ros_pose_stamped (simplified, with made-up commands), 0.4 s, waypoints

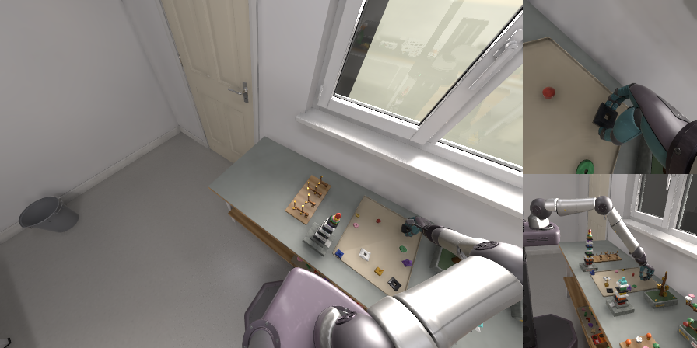R 699 -208 52, 0 0 -100, 100 9 0, 42, tips 15 17 124, 23 74 125, 6 74 125, -10 42 56, -22 41 51. Base. Camera 2 197 933, 47 37 -80, 61 -79 0
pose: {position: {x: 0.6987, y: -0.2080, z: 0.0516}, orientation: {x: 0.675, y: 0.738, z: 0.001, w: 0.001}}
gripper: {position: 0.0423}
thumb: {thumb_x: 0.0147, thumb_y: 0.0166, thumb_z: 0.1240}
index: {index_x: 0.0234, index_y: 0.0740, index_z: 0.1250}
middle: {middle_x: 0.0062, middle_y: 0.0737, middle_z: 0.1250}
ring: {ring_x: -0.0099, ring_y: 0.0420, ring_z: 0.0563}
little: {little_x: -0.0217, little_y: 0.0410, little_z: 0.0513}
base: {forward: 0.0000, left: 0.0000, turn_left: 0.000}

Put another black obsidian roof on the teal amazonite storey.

pose: {position: {x: 0.6144, y: -0.2636, z: 0.1501}, orientation: {x: 0.686, y: 0.728, z: 0.000, w: -0.003}}
gripper: {position: 0.0274}
thumb: {thumb_x: 0.0143, thumb_y: 0.0295, thumb_z: 0.1220}
index: {index_x: 0.0229, index_y: 0.0689, index_z: 0.1243}
middle: {middle_x: 0.0061, middle_y: 0.0660, middle_z: 0.1230}
ring: {ring_x: -0.0099, ring_y: 0.0422, ring_z: 0.0559}
little: {little_x: -0.0217, little_y: 0.0420, little_z: 0.0513}
base: {forward: 0.0000, left: 0.0001, turn_left: 0.000}
